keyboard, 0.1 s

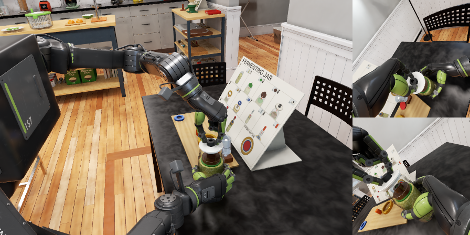R 69 519 589, 7 27 96, 100 0 -7, 70, tips 15 5 124, 21 90 126, 4 90 125, -12 91 121, -28 87 109. L 70 415 589, 0 100 -1, -92 0 39, 10, tips 15 -28 125, 15 -62 125, 7 -44 65, -10 -43 58, -21 -41 53. Base. Camera 610, -3 50 87, 100 7 0

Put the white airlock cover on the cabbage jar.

R> x15 L> f2 x10
